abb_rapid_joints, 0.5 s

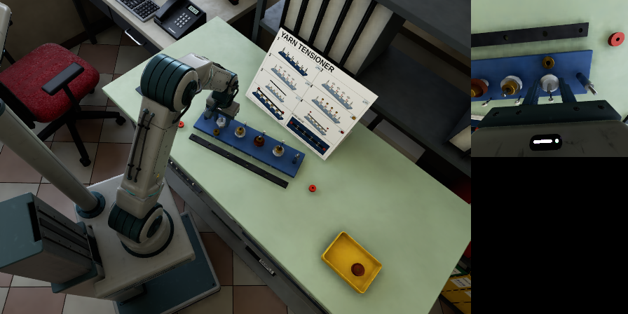R joints -37 30 0 110 0 40 -1, 440 284 54, 0 0 -100, -60 80 0, 38. Torso joints 511. Base. Camera 145 -299 1040, 25 38 -89, 90 -42 7
MoveAbsJ [-37.1,29.8,-0.4,110.3,0.3,40.2,-0.6], vmax, fine, tool0;
g_MoveTo 38.0;
Set_torso [511.0];
Set_base [0.0,0.0,0.0];

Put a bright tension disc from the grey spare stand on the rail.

MoveAbsJ [-37.1,30.9,-0.3,110.6,0.2,38.9,-0.5], vmax, fine, tool0;
g_MoveTo 52.0;
